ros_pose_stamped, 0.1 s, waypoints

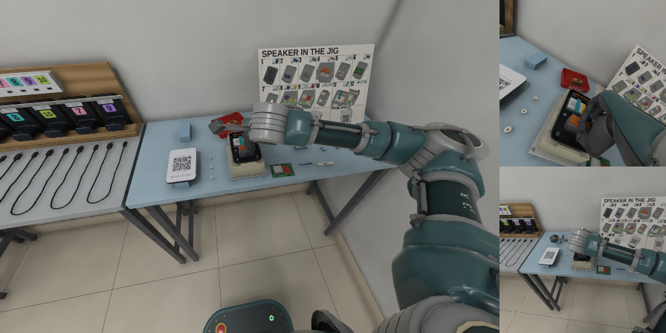R 541 -82 90, 13 9 -99, 99 -9 12, 0, tips 17 39 106, 19 53 108, 6 45 62, -10 43 56, -22 42 51. Base. Camera 129 -17 494, 63 -11 -77, -18 -98 0
pose: {position: {x: 0.5407, y: -0.0818, z: 0.0904}, orientation: {x: 0.733, y: 0.676, z: 0.078, w: 0.009}}
gripper: {position: 0.0000}
thumb: {thumb_x: 0.0172, thumb_y: 0.0393, thumb_z: 0.1062}
index: {index_x: 0.0189, index_y: 0.0529, index_z: 0.1084}
middle: {middle_x: 0.0065, middle_y: 0.0452, middle_z: 0.0625}
ring: {ring_x: -0.0104, ring_y: 0.0430, ring_z: 0.0556}
little: {little_x: -0.0217, little_y: 0.0417, little_z: 0.0507}
base: {forward: 0.0000, left: 0.0000, turn_left: 0.000}

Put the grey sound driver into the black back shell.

pose: {position: {x: 0.5397, y: -0.0815, z: 0.0769}, orientation: {x: 0.733, y: 0.676, z: 0.078, w: 0.010}}
gripper: {position: 0.0010}
thumb: {thumb_x: 0.0195, thumb_y: 0.0500, thumb_z: 0.0998}
index: {index_x: 0.0211, index_y: 0.0420, index_z: 0.1011}
middle: {middle_x: 0.0065, middle_y: 0.0445, middle_z: 0.0631}
ring: {ring_x: -0.0106, ring_y: 0.0427, ring_z: 0.0557}
little: {little_x: -0.0211, little_y: 0.0412, little_z: 0.0510}
base: {forward: 0.0000, left: 0.0001, turn_left: 0.000}
